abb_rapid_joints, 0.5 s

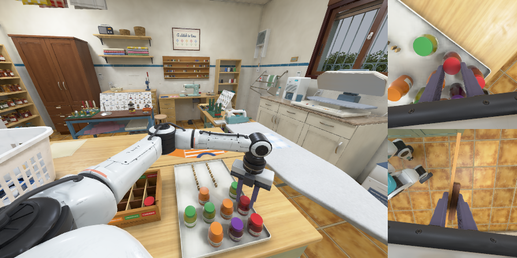R joints 147 64 -118 118 121 -101 4, 339 -300 296, 0 -1 -100, 73 -69 0, 19. L joints 85 34 -88 86 86 -89 64, 519 173 73, 0 0 -100, 21 -98 0, 38. Torso joints 390. Base. Head 46 25. Camera 135 66 543, 63 65 -42, 72 -70 0
T_ROB_R: MoveAbsJ [147.4,64.3,-118.5,117.6,121.4,-101.4,3.6], vmax, fine, tool0;
T_ROB_R: g_MoveTo 19.2;
T_ROB_L: MoveAbsJ [84.7,33.8,-88.1,85.7,85.7,-88.6,63.8], vmax, fine, tool0;
T_ROB_L: g_MoveTo 38.4;
Set_torso [390.5];
Set_base [0.0,0.0,0.0];
Set_head [45.7,24.6];

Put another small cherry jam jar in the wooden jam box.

T_ROB_R: MoveAbsJ [147.5,64.3,-118.4,117.6,121.4,-101.5,3.7], vmax, fine, tool0;
T_ROB_R: g_MoveTo 0.0;
T_ROB_L: MoveAbsJ [87.9,33.9,-85.9,86.1,88.0,-92.7,64.0], vmax, fine, tool0;
T_ROB_L: g_MoveTo 1.4;
Set_head [45.6,24.7];
